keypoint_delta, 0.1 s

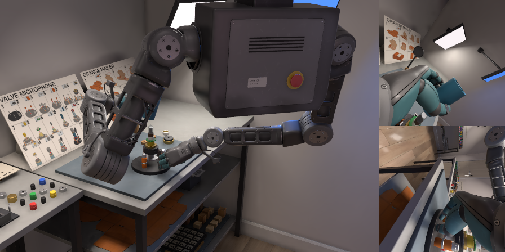R -75 701 1370, -58 62 52, -68 -2 -73, 5, tips 14 32 124, 15 60 126, 6 44 74, -10 40 66. L -128 479 1422, 95 29 12, 12 0 -99, 43, tips 14 -17 124, 23 -75 125, 6 -75 126, -10 -42 56. Base. Camera 738, 1 37 93, 100 -3 0

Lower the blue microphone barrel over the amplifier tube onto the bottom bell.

R502511499509505504502506497t506499501i501503500m500500499r500500500 L508483513483535493495535465t503471493i498515497m500515496r500501501
